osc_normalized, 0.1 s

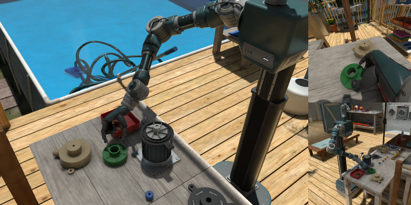R 604 -195 67, 34 59 -73, 87 -50 0, 34, tips 15 13 124, 15 80 125, 6 43 74, -10 40 66, -21 39 60. Base. Camera 907 528 856, -44 -65 -62, -82 57 0

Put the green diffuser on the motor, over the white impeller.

[0.021, 0.031, -0.031, 0.000, 0.000, 0.000, 0.29, 0.000, 0.000, 0.000, 0.000, 0.000, 0.000, 0.000, 0.000, 0.000, 0.000, 0.000, 0.000, 0.000, 0.000, 0.000, 0.000, 0.000, 0.000]
